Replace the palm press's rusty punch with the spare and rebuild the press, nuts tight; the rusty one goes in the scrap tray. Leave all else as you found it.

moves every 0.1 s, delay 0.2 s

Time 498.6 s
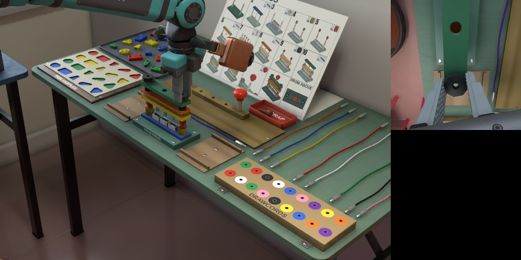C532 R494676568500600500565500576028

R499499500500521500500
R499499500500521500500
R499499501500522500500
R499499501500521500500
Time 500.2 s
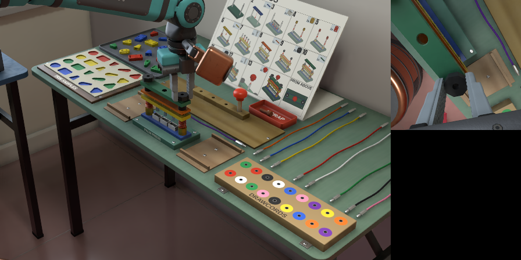C532 R494676568500600500594500534028

hold
hold
hold
R499492499
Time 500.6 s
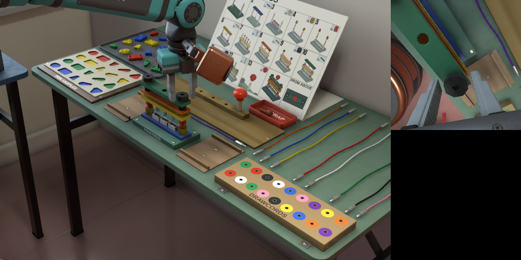C532 R494676568500600500593500536042

R499481499
R503474502500490500500
R510475508500473500500
R518484514500454500500
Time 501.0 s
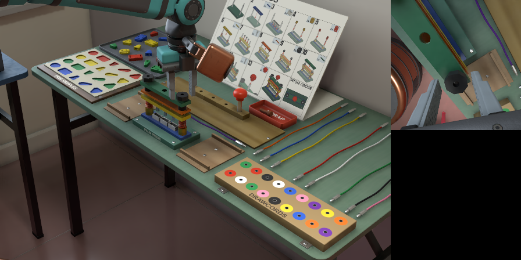C532 R494672568500600500593500537042

R523494519500440500500
R526500521500432500510
R526502521500429500500
R527503521501428500500
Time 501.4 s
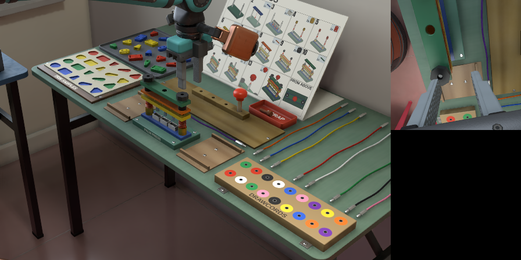C532 R500668573500600499556501583052

R527503521501428500500
R527504522501428500500
R527503522501429500500
R527503522501429500500
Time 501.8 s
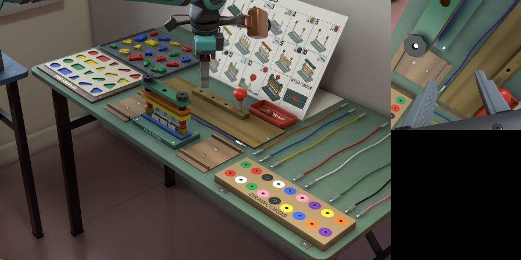C532 R509670580500600499477500597052

R527503521501429500500
R527503521500428500500
R527503521500428500500
R526504522500428500500
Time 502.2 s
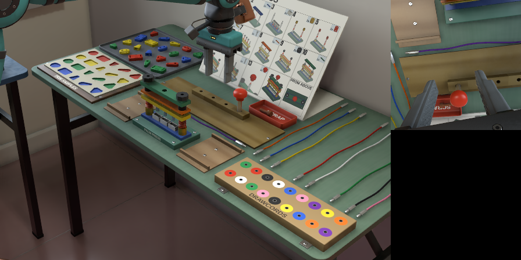C532 R519671588500600500413500550052

R526504521500429500500
R524508520500432500500
R522513518500437500500
R517521514500451501500
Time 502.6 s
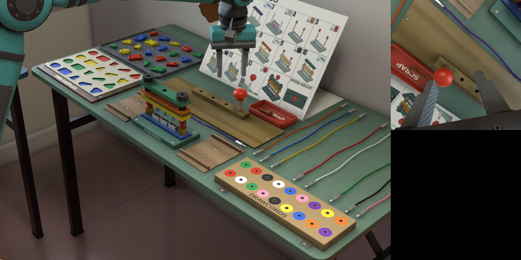C532 R527673595500600500404500471052

R511527509500470501500
R506524504
R502515501
R500506500
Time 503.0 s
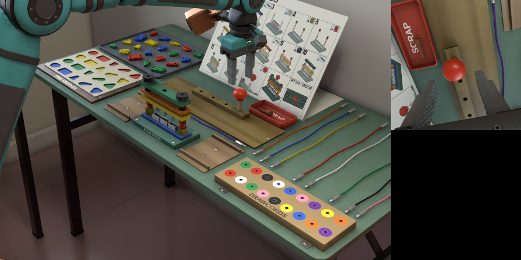C532 R532681599500600500426500433052

hold
hold
hold
R499504500
R498510500
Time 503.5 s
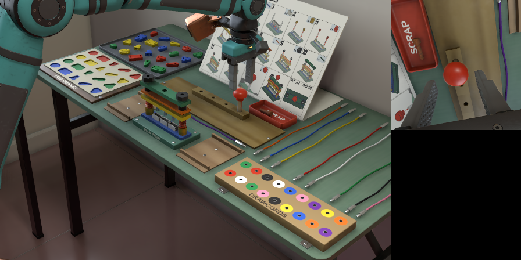C532 R532683599500600500426500433052

R498517500
R499519500
R500516500
R499512500
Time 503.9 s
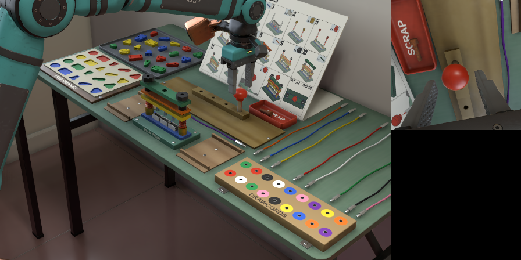C532 R532687599500600500426500433052

hold
R499502500
hold
hold
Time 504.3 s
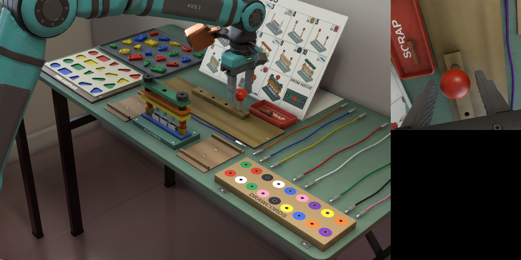C532 R532691599500600500426500433052

hold
hold
R500498499
hold
hold
R499499499500500500472
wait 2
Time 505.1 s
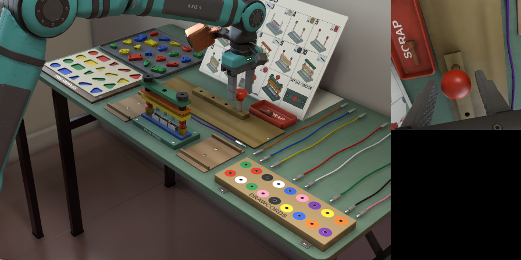C532 R532691599500600500426500433043

hold
R499493500
R499484500
R499469500
R499455499
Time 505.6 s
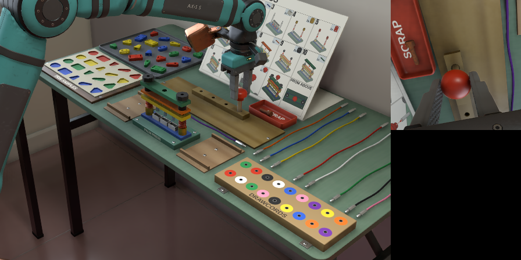C532 R532690599500600500426500433036

R497443499
R495436497
R485437494
R471445489
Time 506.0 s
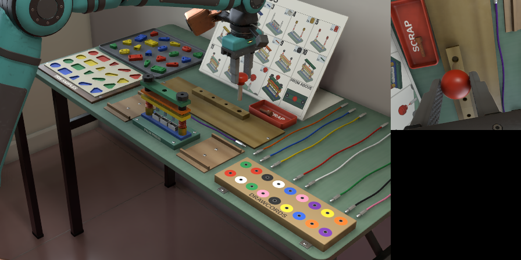C532 R532673599500600500426500433036

R456458484
R444472480
R439484478
R436490476500500500500
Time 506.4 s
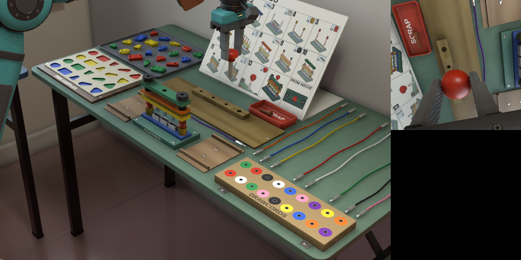C532 R520658595500600500426500433036

R436493476
R435494476
R438496477
R443499479
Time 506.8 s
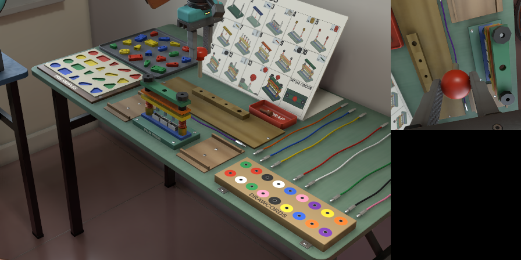C532 R499656587500600500426500433036

R455506483
R471513489
R485515494
hold
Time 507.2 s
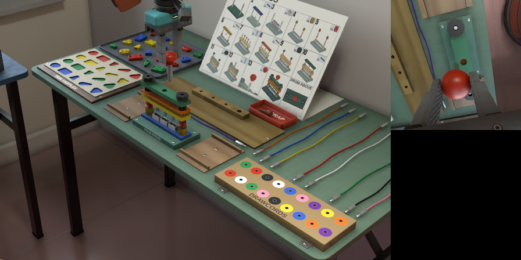C532 R483657581500600500426500433036

hold
hold
hold
R499500500
R499502500
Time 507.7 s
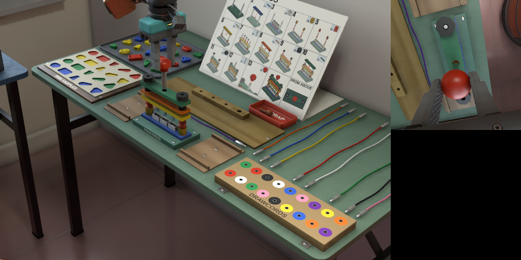C532 R482660580500600500426500433036

R499505500
R500506499
R500506499
R500505499
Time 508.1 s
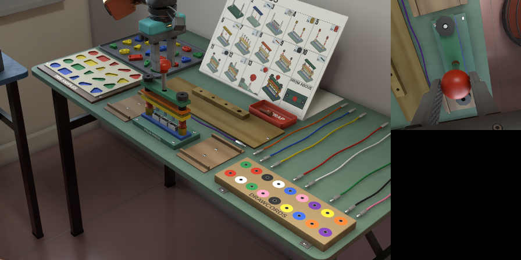C532 R482662581500600500426500433036

R499506500
R499506500
R499506500
R499506500
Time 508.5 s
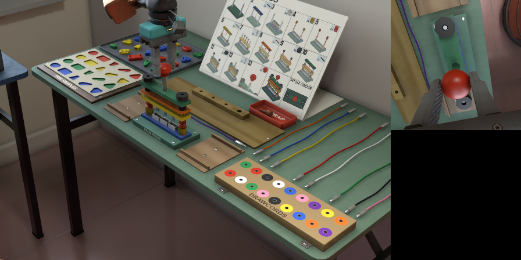C532 R482664580500600499426500433036

R499506500
R499506500
R499506500
R499506500
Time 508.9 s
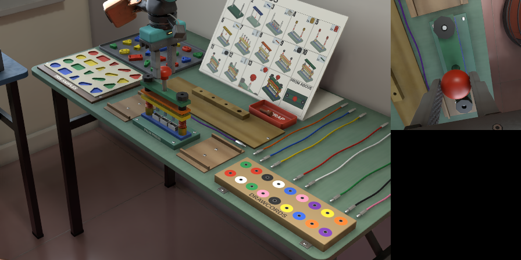C532 R482666580500600499426500433036

R499505500
hold
hold
R499499500500500500500
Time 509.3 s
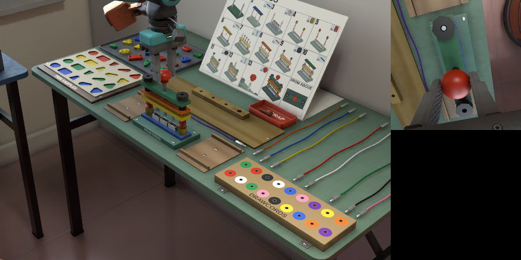C532 R482668580500600499426500433036

hold
hold
hold
R499499499500500500500
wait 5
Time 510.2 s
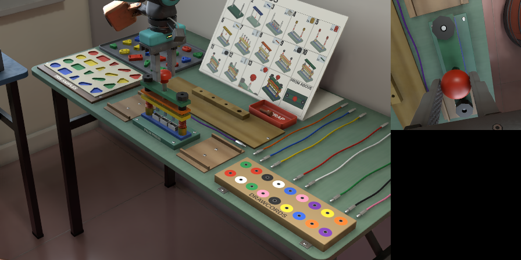C532 R482668580500600499426500433036

hold
hold
hold
R499499499500500500524
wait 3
R500495500
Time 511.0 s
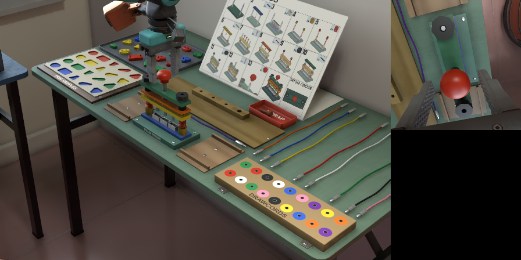C532 R482668580500600499426500433060

R500487500501500500500
R503476497
R508463490
R516459480
